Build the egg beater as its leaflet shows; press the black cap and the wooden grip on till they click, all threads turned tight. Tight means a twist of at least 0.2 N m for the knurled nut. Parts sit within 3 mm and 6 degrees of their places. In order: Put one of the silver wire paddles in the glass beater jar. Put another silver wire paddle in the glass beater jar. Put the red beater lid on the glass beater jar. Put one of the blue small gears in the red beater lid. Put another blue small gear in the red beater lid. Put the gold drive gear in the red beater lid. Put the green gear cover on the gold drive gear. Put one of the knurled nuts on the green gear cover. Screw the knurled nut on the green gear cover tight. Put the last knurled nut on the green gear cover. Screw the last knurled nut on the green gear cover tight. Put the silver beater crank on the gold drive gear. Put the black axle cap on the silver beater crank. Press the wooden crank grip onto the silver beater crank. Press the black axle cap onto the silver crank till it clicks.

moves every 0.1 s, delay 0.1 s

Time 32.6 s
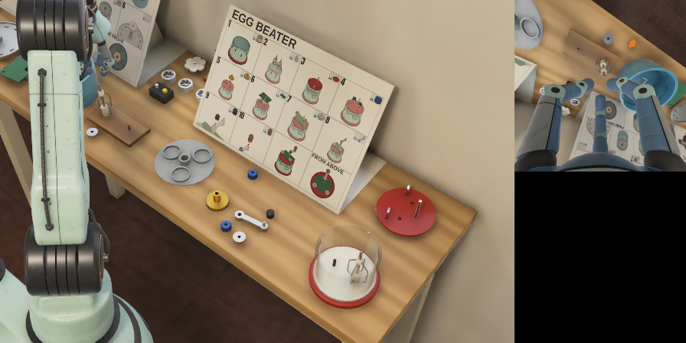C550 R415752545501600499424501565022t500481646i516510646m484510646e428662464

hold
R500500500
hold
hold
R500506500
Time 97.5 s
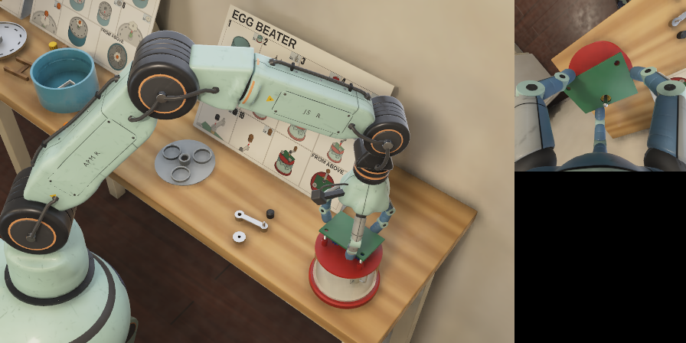C550 R548755436490599489516512598084t500451647i548528646m460522646e472669445

R499502499501499499500
R500502499503499498500
R500502499504500497500
R499503499505501496500
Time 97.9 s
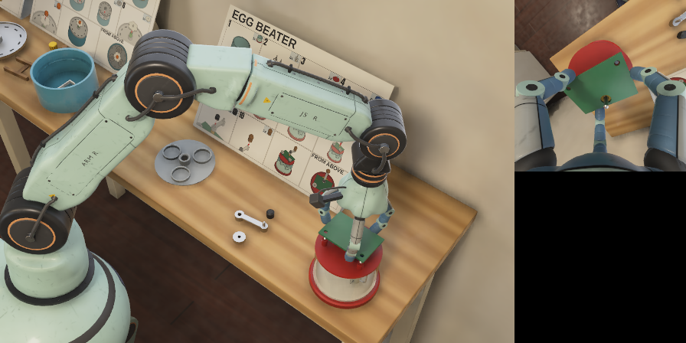C550 R548756436492599492516509598084t500451647i548528646m461522646e471668445

R499503499505500495500
R499503499504500496500
R500502500503500498500
hold
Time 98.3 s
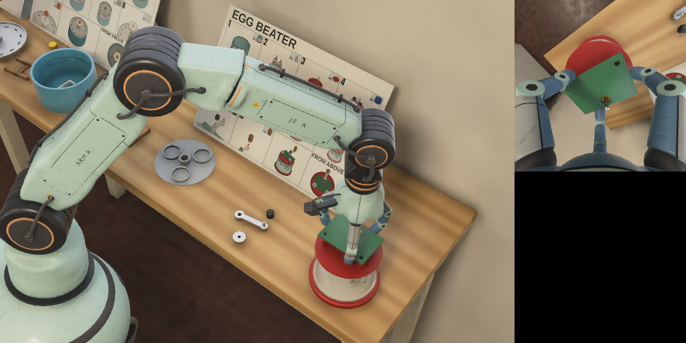C550 R548756436498600499516501599084t500451647i548528646m461522646e468666443

hold
R500500500
hold
hold
R501500501
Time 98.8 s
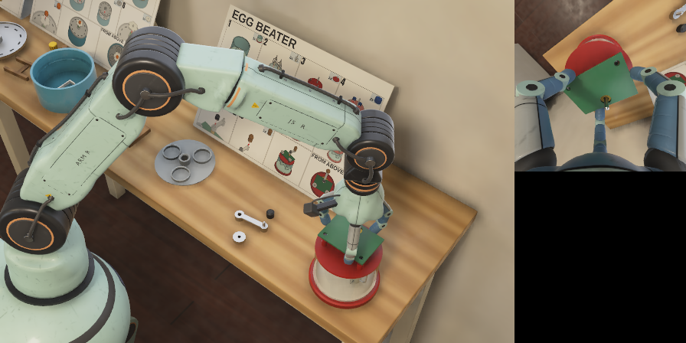C550 R548756436498600500516501599084t500451647i548528646m461522646e468666443

hold
hold
R500500500
hold
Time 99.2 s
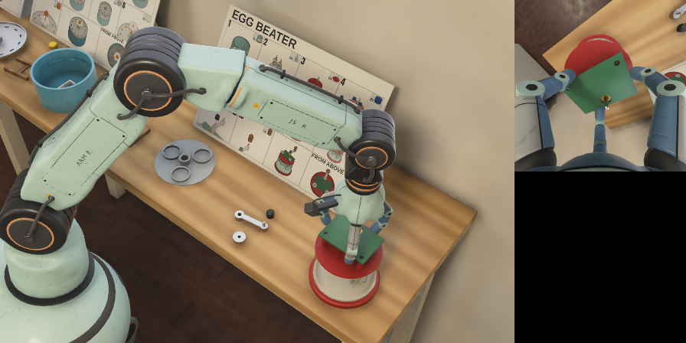C550 R548757436498600500516501599084t500451647i548528646m461522646e468666443

hold
R500503500
R500507500
R500508500
R500507500
R500505500
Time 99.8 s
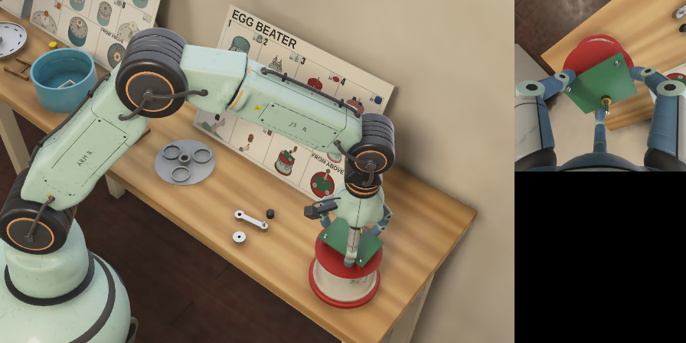C550 R548759436498600500516501599084t500451647i548528646m461522646e469667443

hold
Ri495496500m507493499
hold
Rt500506500i496497501m506495500
Rt500502500i499499500m502498500
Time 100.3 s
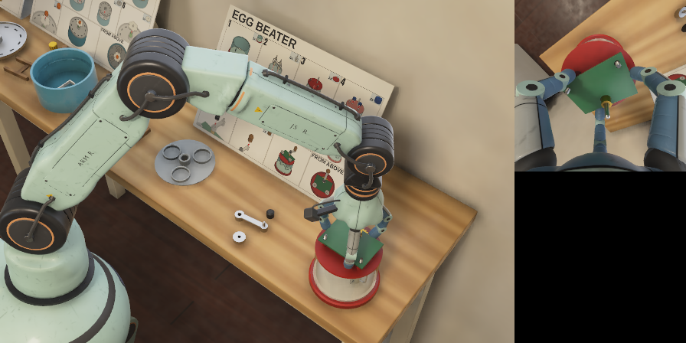C550 R548760436498600499516501599084t500451647i548528646m460522646e469667443

R500499500t500499500i501501500m499500500
Rt500497500i503502500m497501500
Rt500495500i504503500m496502500
Rt500490500i507504500m488507500
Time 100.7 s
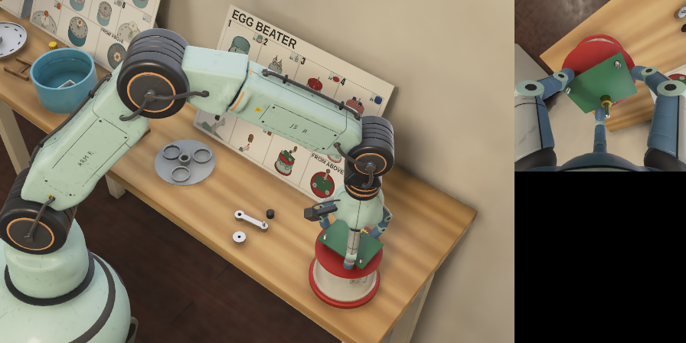C550 R548760436498600499516501599089t500449647i550529647m458523646e469667443

Rt500493500i503502500m490506500
Ri499499500m493505500
Rt500498500i498499500m497503500
Rt500498500
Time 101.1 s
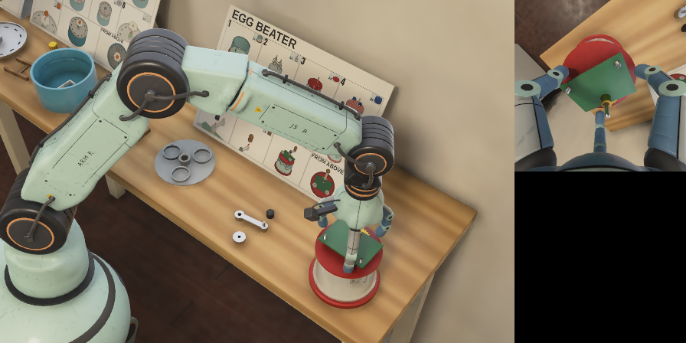C550 R548760436498600500516501599104t500441647i553531647m449529647e469667443

hold
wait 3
R500492500t500513500i490494500m510494500
R500483500
R497474502500502500500i490494500m510494500
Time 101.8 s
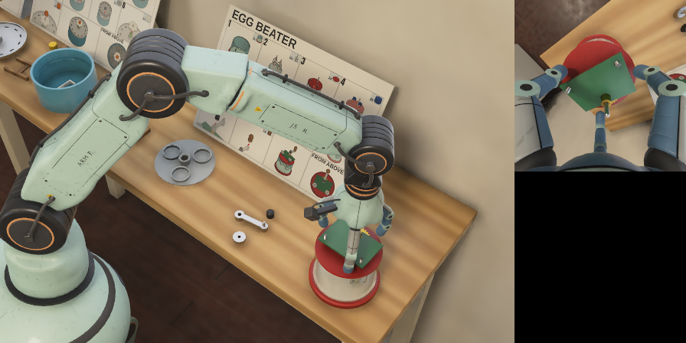C550 R548759436498600500516501599102t500441647i551530647m449530647e468666443

R493467504500503500500t500504500i490494500m510494500
R484469507500504500500t500502500i490494500m510494500
R475476510500505500500t500504500i490494500m510494500
R465489514500505500500t500511500i489494500m511494500
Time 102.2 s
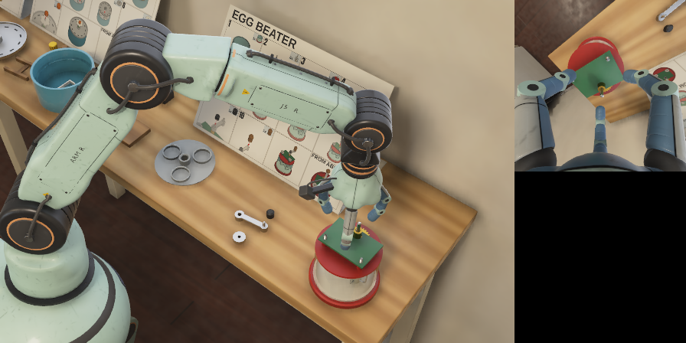C550 R545746438499600500520501598074t500452647i538522647m462522647e462662444

R459500517500506500500t500512500i489494500m511494500
R458509517500506500500t500512500i495497500m505497500
R460515517500506500500t500511500i495497500m505497500
R461520516500506500500t500503499i496497499m504497499
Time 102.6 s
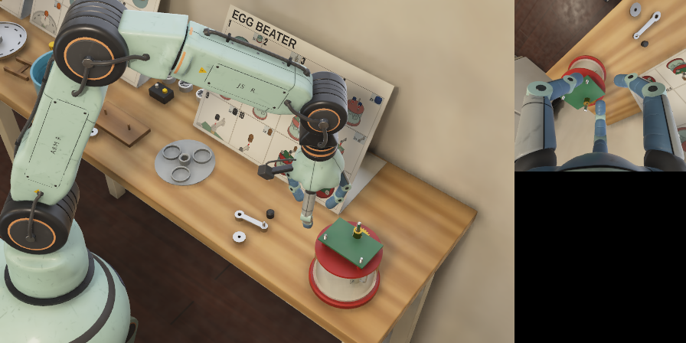C550 R528745444500600499529501596049t500464647i527516647m474516647e447654447

R462523515500506500500t500505498i490494497m510494497
R464526514501506500500t500503499i498499499m502498499
R465529514501506500500t500506499i496498498m504498498
R468532513500506500500t500499501i502501501m498501501
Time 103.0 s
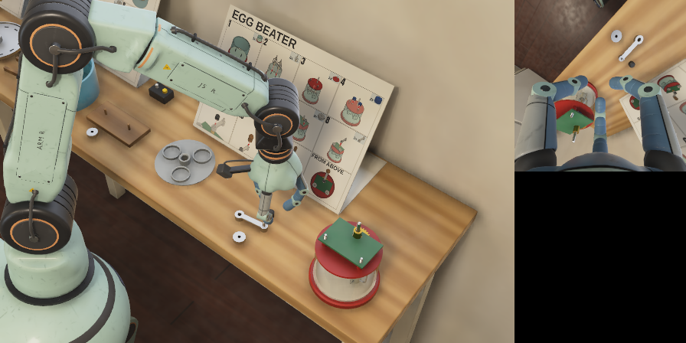C550 R511755451500600500538500593034t500471646i520511645m480511645e435650449

R471533512500506500500t500501500i497498500m503499500
R477534509501505500500t500499501i503502502m496502502
R483533506501504500500i503502501
R490526504
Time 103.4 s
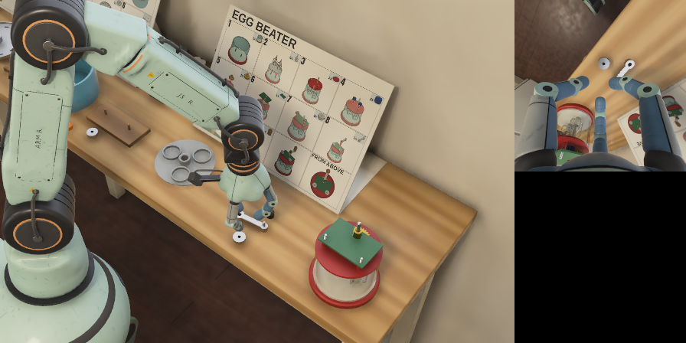C550 R498770456501600500546500589033t500473646i520511646m480512646e433650450

R496517502
R499508500
hold
R500500500
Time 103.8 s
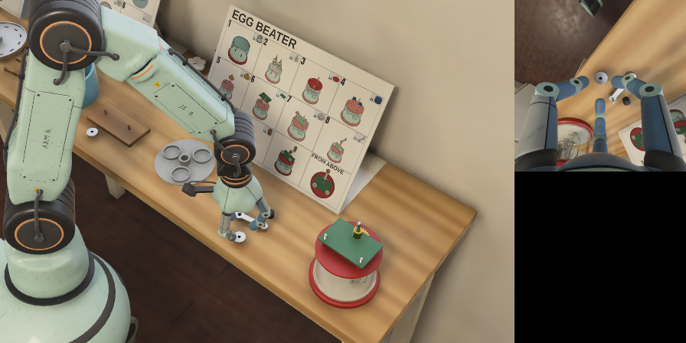C550 R495778457501600500547500588039t500473646i524514646m476513647e438651451

hold
hold
hold
R500510500500504500500
R501519501500507500500
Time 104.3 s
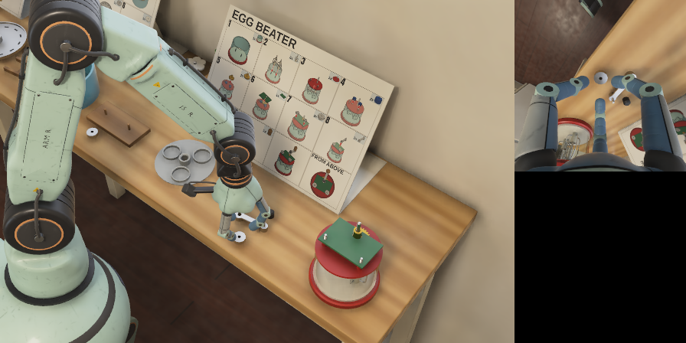C550 R496779457501600500548499588039t500473646i524514646m476513647e438651451

R501521501500506501500
R501519501t500506500i495497500m505497500
R500513500t500510500i491495500
R500505500t500505500
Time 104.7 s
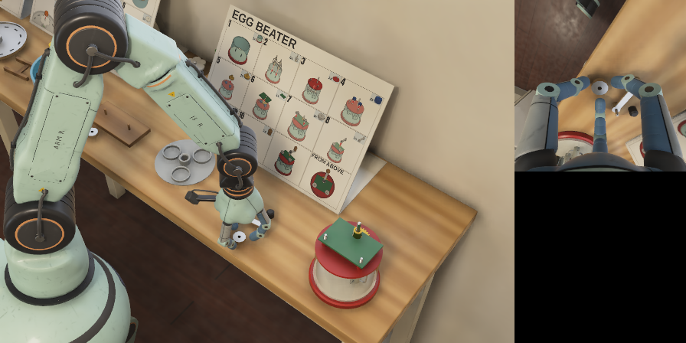C550 R496788457500600500554500584031t500477647i520512647m479512647e446655453

R500502500t500505500i496497500m505497500
Rt500501500i499499500m501499500
Rt500509496i491494495m510494495
Rt500515493i483490490m518490490
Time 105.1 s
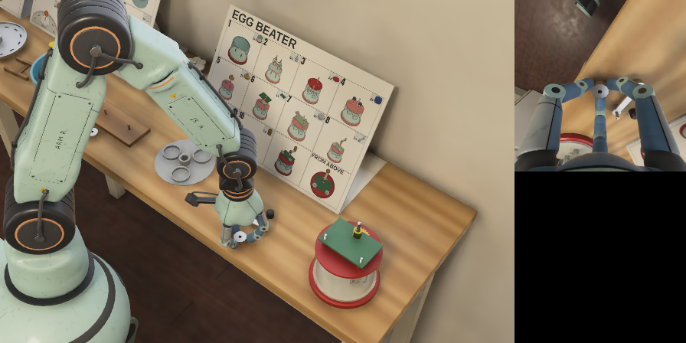C550 R496788457500600500554500584024t500480647i517510647m482510647e447655453

Rt500516492i481489489m518490489
Rt500514493i482490490
Rt500514493m517490490
Ri482489489
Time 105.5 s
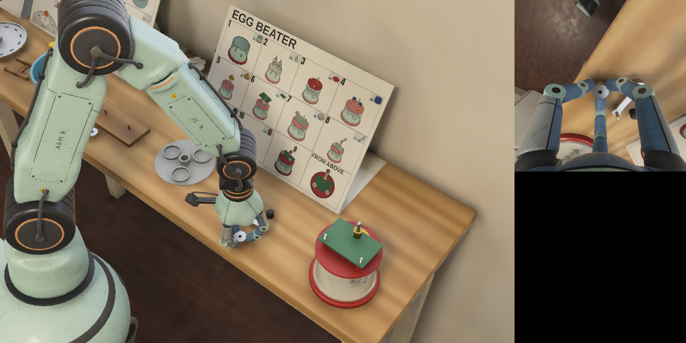C550 R496789457500600500554500584020t500482646i515509646m484510646e447655453

R500498500t500515492i481488488m518489489
R501490499
R504480497500498500500t500516492i480488488m519488489
R512470493500488500500t500517492i479488487m520488488
R520463488499477500500t500517491i478487486m520487487
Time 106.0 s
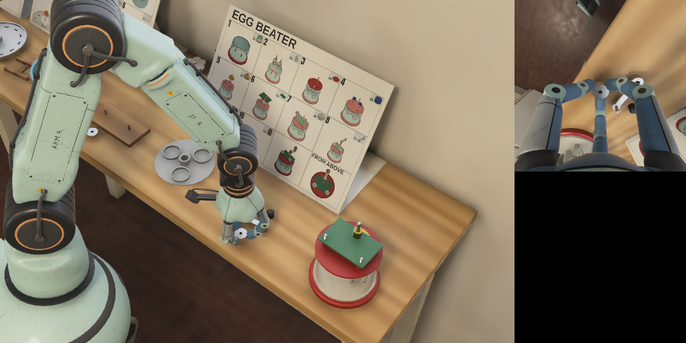C550 R497782456500600500551500586020t500482646i516509646m484509646e442652451

R528460483499471500500t500518490i477486485m522486486
R532461481499469500500t500520489i476485483m523485484
R535463480500468500500i476486484m523486485
R536466478500468500500
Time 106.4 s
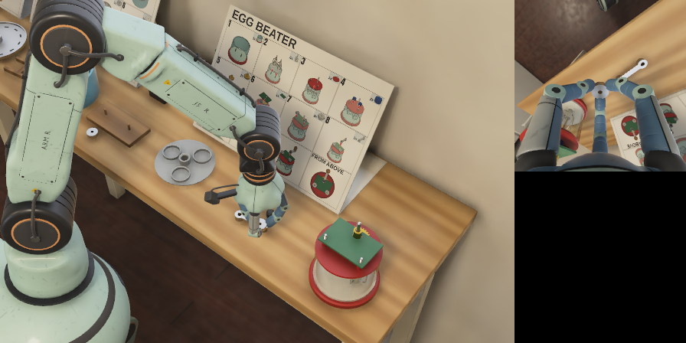C550 R508767450500600500515500599020t500482646i515509646m484509646e439651449

R537469477499469500500
R538470477499469500500
R540472477499469500500
R541473476499469500500
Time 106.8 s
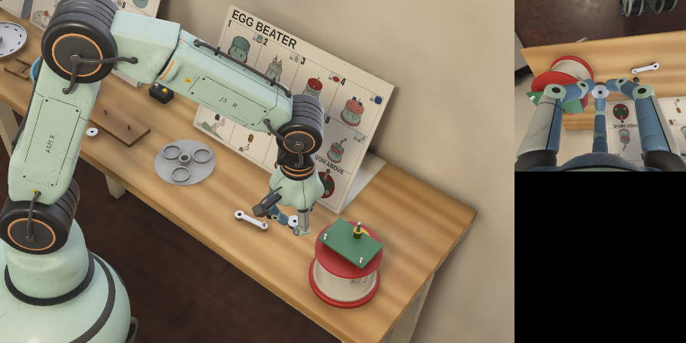C550 R524752440500600500467500594020t500483645i515509646m484509646e446653446

R542477475499469500500
R541482475499470500500
R538491477500475500500
R531501481500482500500
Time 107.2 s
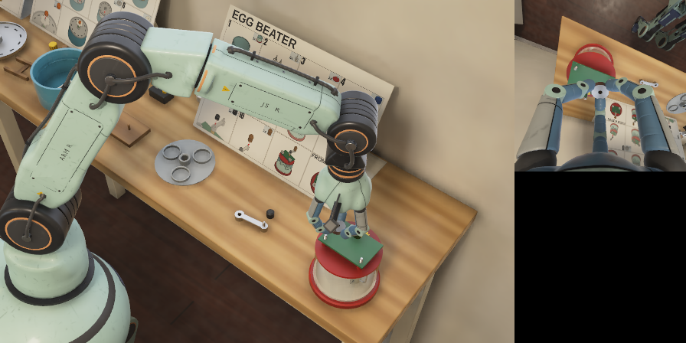C550 R543742430500600499428501569020t500483645i515509646m484509646e459660442

R519510488500491499500
R508514496
R502510500i477485484
hold
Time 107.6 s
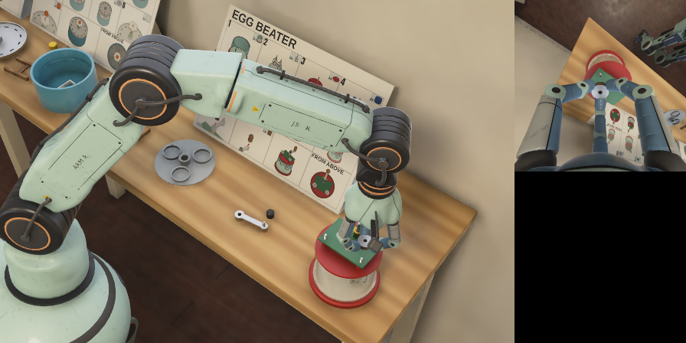C550 R552745424500600499417500556020t500483645i515509646m484509646e468666438

R500500500499500500500
hold
hold
R500506500500495500500
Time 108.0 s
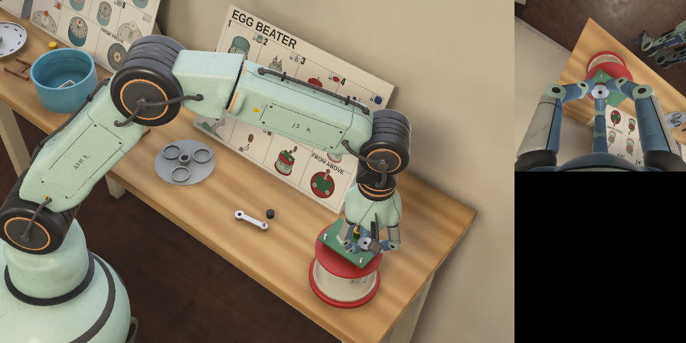C550 R552746424500600498417501556020t500482646i515509646m484509646e468666438

R499513500500490500500
R499517500500487500500
R500518500500486500500
R500515500500491500500
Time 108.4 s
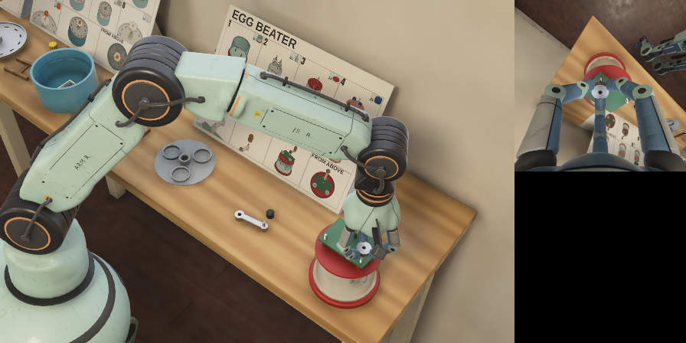C550 R552751424500600498410501543020t500482646i515509646m484509646e469667438

R500511500500497500500
R500508500
R500507500
R500504500
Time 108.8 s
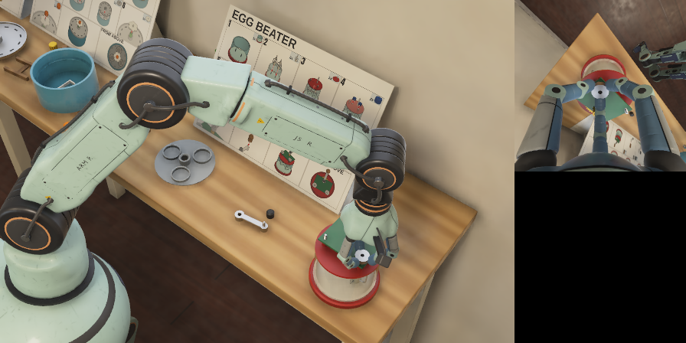C550 R552756424500600499407501537020t500482646i515509646m484509646e470668438

hold
hold
R500501500500521500500t500523487i473482480m527483481
R499501500500543500500t500525485i471481477m529482478
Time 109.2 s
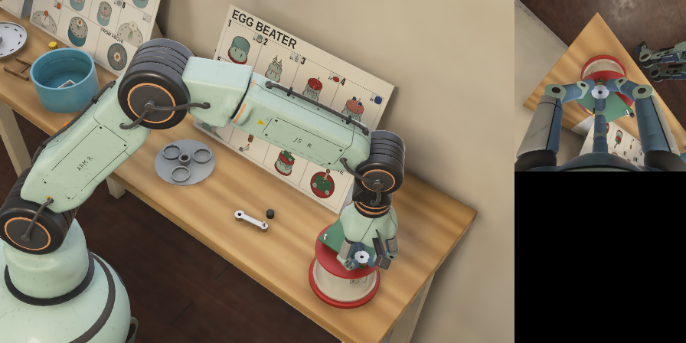C550 R552757424500600499409501542020t500483645i515509646m484509645e470668438

R499501500501551499500i470481476
R499500500501551499500
R499500500500551500500t500526484i469482476m529481478
R499501500500552501500
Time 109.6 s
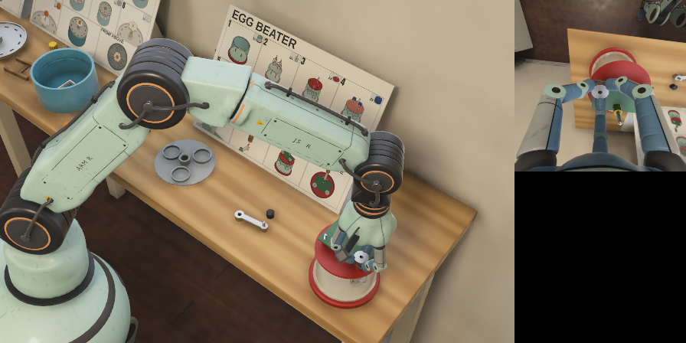C550 R551757424500600499473501596019t500483645i516508645m484509645e470667438

R500501501500551500500
R500500501500551500500
R500500501501552500500
R500501501501551500500
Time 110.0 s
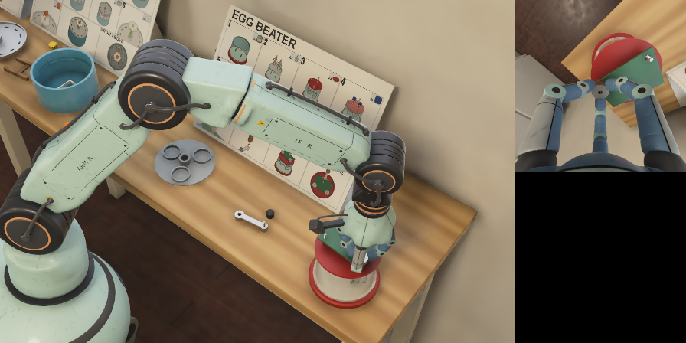C550 R551757425499600500548500587019t500483645i516508645m484509645e471668438

R500501501500551500500
R500500501500551500500
R501500502500552500500
R501501501500551499500i468482475m529480477
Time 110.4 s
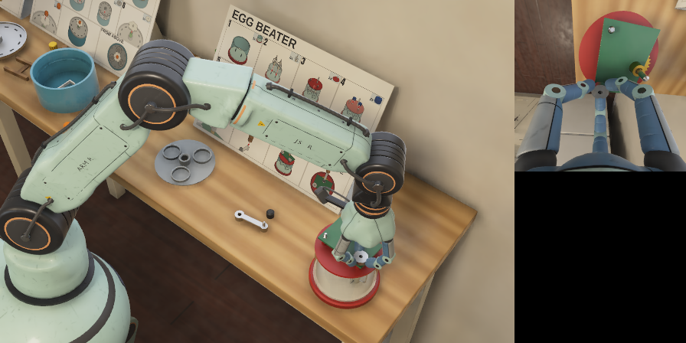C550 R551757425499600500593500537019t500483645i515508645m484509645e471668438

R501500501500552499500
R501500501501551500500
R501501501501551500500
R501500501500551500500
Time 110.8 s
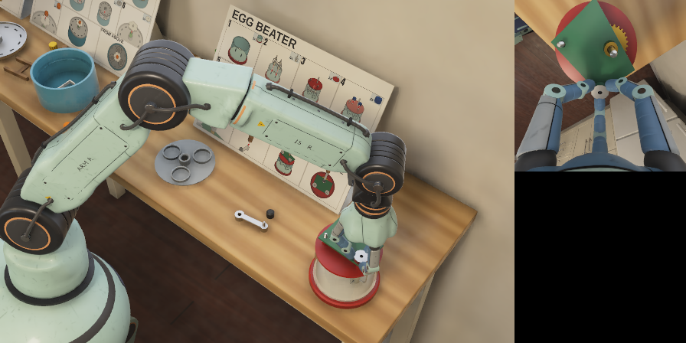C550 R552757425500600501592500460019t500483645i515509645m483508645e471668438

R501500500500551500500
R501501500500551499500
R501500500500551499500
R501500500500551500500
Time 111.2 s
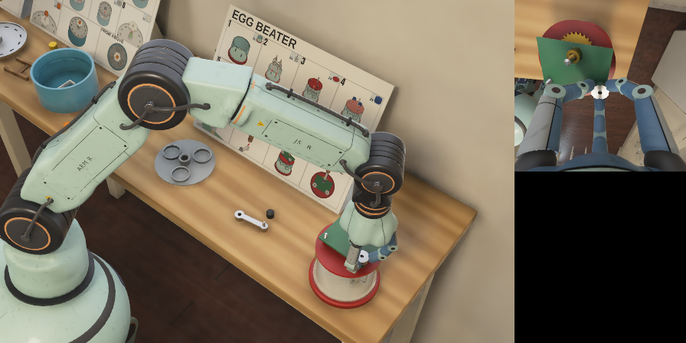C550 R552757425501600501528500404019t500483645i515509645m483508645e470668438

R501501500500551500500
R500500499500551499500
R500500499500551499500i470481476
R500501499500552500500
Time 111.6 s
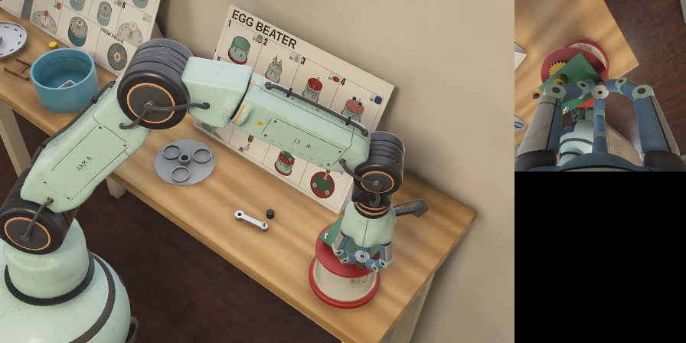C550 R552757425502600500461501408019t500483645i515509645m483508645e470667438

R500500499500551500500
R500500499500551500500
R499501499500551500500
R499500499500547500500
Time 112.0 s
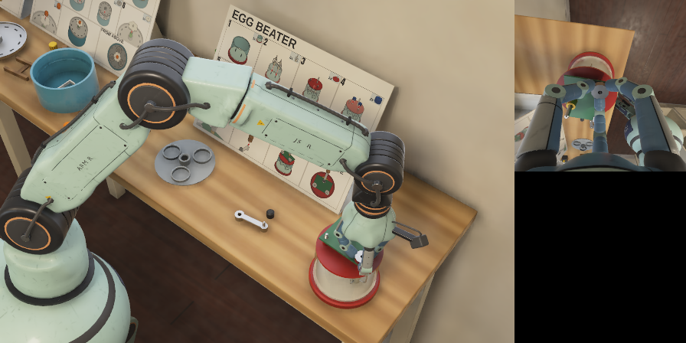C550 R552757425501600499407501462019t500483645i515508645m484508645e470668438

R500500499500530500500
hold
R500500500
hold
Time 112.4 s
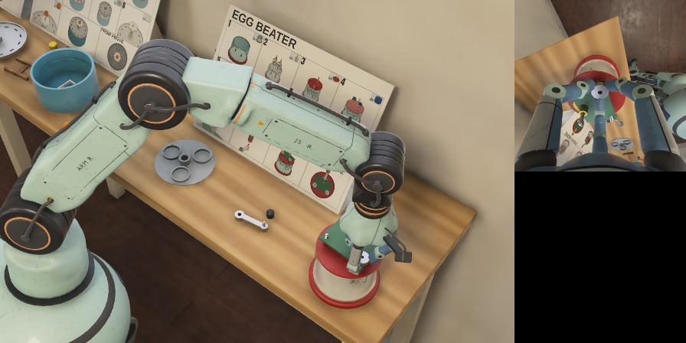C550 R552757424501600499400501498020t500482645i515509646m483509645e470668438

R500501500500500500500t500521488i476484483m524486484
Rt500507497i491494496m509495496
Rt500499500i501500500m499500500
Rt500497500i502502500m497501500
Rt500495500i504502500m496502500
Rt500492500i508505500m493504500
R500500500t500492501i508505501m494504501
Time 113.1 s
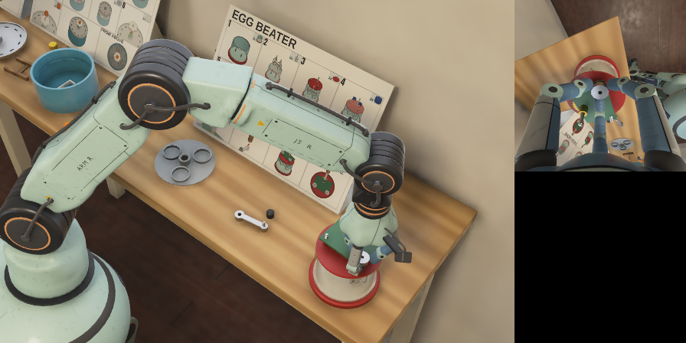C550 R552757424501600499400501498027t500478646i518510646m480510646e470668438

Rt500495501i505503501m496503501
R500499500500497500500
R500499500500478500500m500501500
R500499501500458501500
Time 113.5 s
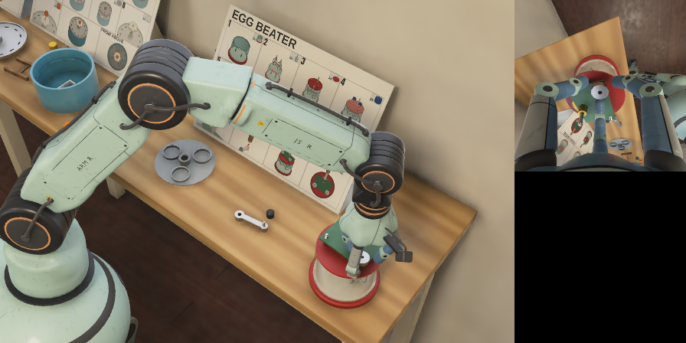C550 R552757424501600499401501483040t500472647i524514647m475514647e470668438

R499498501500451501500
R500498501501449500500
R500499501501449500500
R500500500500449500500
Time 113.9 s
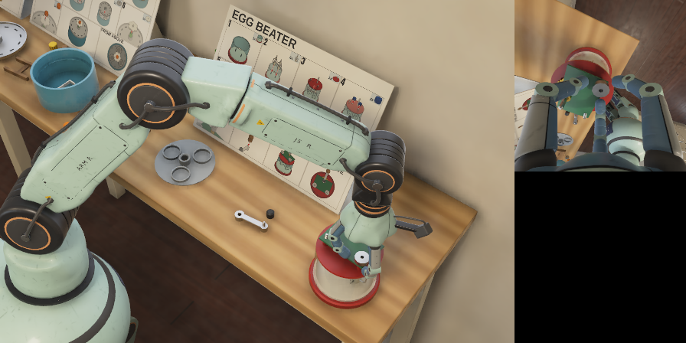C550 R552756425501600500433501426040t500472647i524514647m476514646e470667438

R500500500499449500500
R500500500499448500500
R500500500500449501500
R500500500500448501500
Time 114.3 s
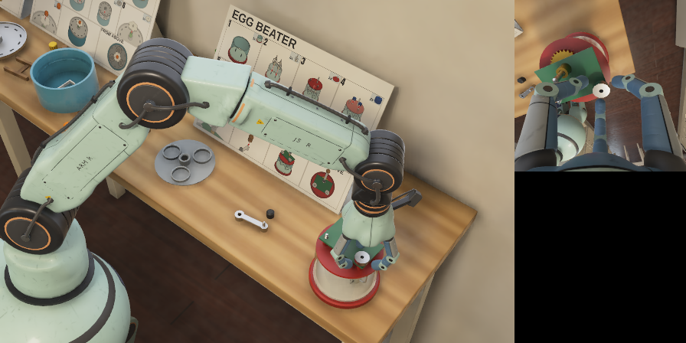C550 R552756425500600500515500401040t500472647i524514647m476514646e470668438

R500500500500448500500
R500500500500449500500
R500500500500449500500
R500500500500450500500
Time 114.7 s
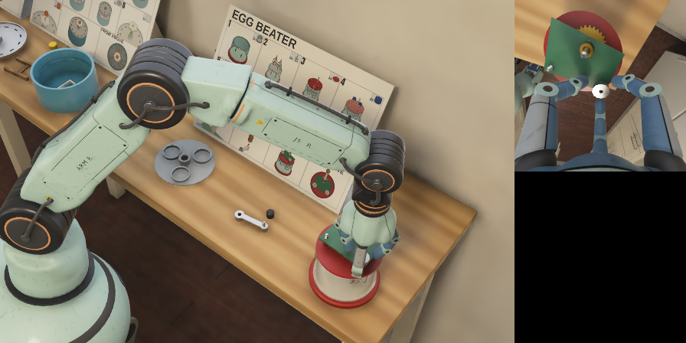C550 R552756425501600500580499441040t500472647i524514647m476514646e470667438

R500500500500449500500
R500500500500448500500
R500500500499448501500
R500500500499449501500
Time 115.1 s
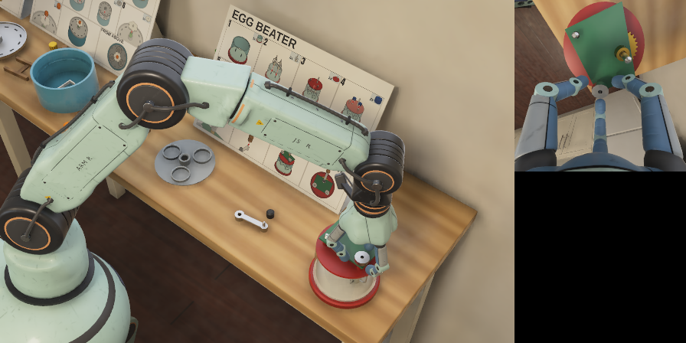C550 R552756425501600500600499505040t500472647i524514647m476514646e470667438

R500500500500449500500
R500500500500449500500
R500500500500449500500
R500500500500449500500
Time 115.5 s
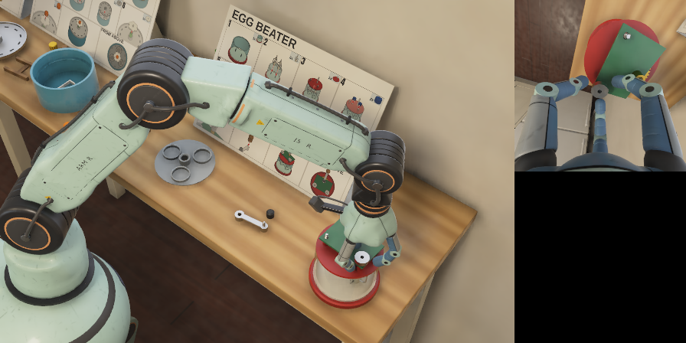C550 R552756425501600500567500574040t500472647i524514647m476514646e470667438

R500500500500449500500
R500500500499448500500
R500500500499449500500
R500500500500449500500
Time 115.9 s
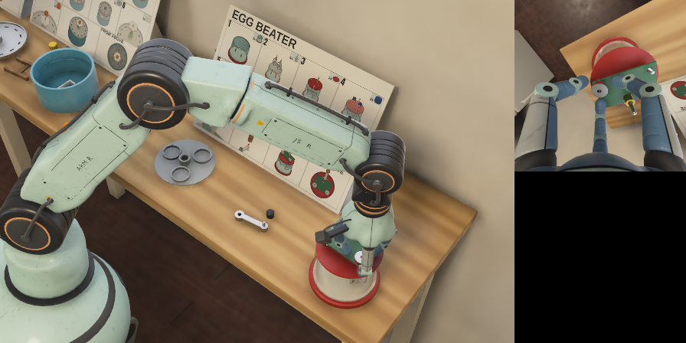C550 R552756425501600500494500600040t500472647i524514647m476514646e470667438

R500500500500449500500
R500500500500449500500
R500500500499449500500
R500500500499452500500
